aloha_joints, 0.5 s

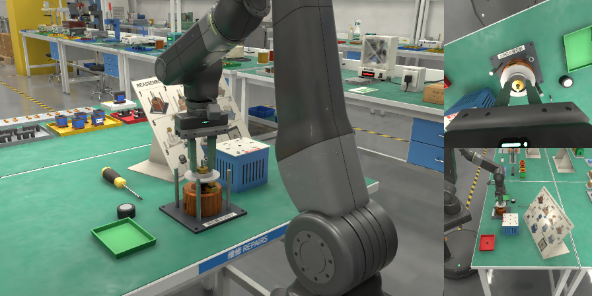R joints 37 25 94 0 62 -166, 364 -307 120, 0 0 -100, 77 64 0, 32. Torso joints 347. Base. Camera 86 553 469, 25 -91 -32, -96 -26 1
[0.638, 0.432, 1.635, -0.002, 1.079, -2.903, 0.29, 0.347, 0.000, 0.000, 0.000]

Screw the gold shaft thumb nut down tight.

[0.636, 0.430, 1.639, -0.006, 1.071, -2.882, 0.00, 0.347, 0.000, 0.000, 0.000]
